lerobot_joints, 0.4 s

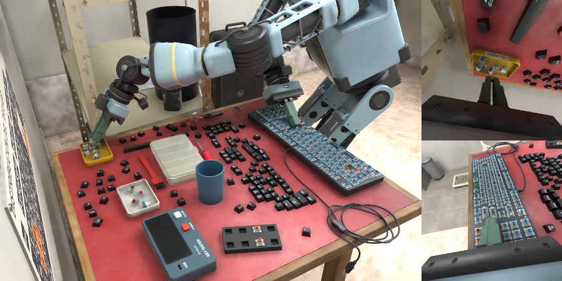R joints 62 -15 -86 89 49 -56 158, 191 313 784, -25 71 -65, 92 38 6, 0. L joints 99 31 -83 52 48 -52 55, 763 361 811, 58 22 -79, -35 94 0, 6. Torso joints 399. Base. Camera 514 1259 1346, -6 -84 -54, -100 9 -2
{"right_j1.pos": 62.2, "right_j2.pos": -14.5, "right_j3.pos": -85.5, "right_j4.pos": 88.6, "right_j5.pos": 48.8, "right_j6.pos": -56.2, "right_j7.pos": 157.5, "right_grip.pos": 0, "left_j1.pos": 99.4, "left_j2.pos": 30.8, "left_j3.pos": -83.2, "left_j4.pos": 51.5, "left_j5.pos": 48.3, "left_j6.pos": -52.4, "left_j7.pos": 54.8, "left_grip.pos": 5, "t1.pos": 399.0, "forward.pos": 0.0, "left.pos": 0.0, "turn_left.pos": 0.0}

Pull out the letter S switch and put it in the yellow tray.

{"right_j1.pos": 62.0, "right_j2.pos": -15.0, "right_j3.pos": -86.6, "right_j4.pos": 85.8, "right_j5.pos": 48.4, "right_j6.pos": -56.9, "right_j7.pos": 157.3, "right_grip.pos": 0, "left_j1.pos": 99.9, "left_j2.pos": 31.5, "left_j3.pos": -83.3, "left_j4.pos": 50.6, "left_j5.pos": 52.6, "left_j6.pos": -53.1, "left_j7.pos": 51.4, "left_grip.pos": 0, "t1.pos": 397.9, "forward.pos": 0.0, "left.pos": 0.0, "turn_left.pos": 0.0}
